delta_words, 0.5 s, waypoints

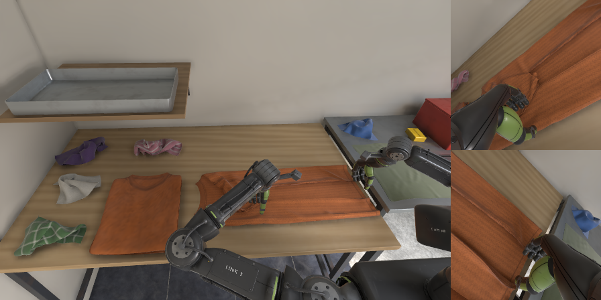R 556 716 653, 4 96 -27, -14 27 95, 45, tips 15 17 124, 21 77 125, 4 77 125, -13 77 121, -28 79 110. L 134 711 533, 4 96 -27, 12 -27 -96, 45, tips 15 -17 124, 21 -77 125, 4 -76 126, -12 -77 122, -28 -79 109. Base. Camera 777, 1 65 76, 100 -1 0

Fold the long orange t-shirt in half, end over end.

R right 7 up 22 near 2 tipaway 3 ccw 4 open 1t500500500i500500500m500500500r500499500l500500500 L right 5 up 19 tipaway 3 cw 3 tipleft 1 close 1t500500500i500501500m500500500r500500500l500500500
